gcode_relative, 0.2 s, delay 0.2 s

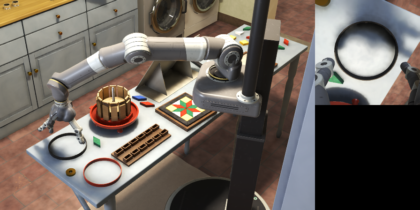R 727 232 854, 1 1 -100, 98 -18 1, 145, tips 0 -84 177, 30 123 159, 0 84 178, -30 125 157. Base. Camera -70 1643 2147, 20 -79 -58, -97 -25 1

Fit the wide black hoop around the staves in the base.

G91 G1 X-0.3 Y-0.1 Z-2.1 A0.0 B0.0 C0.0 S152.3
M100 (thumb) 0.0 -2.5 -1.0
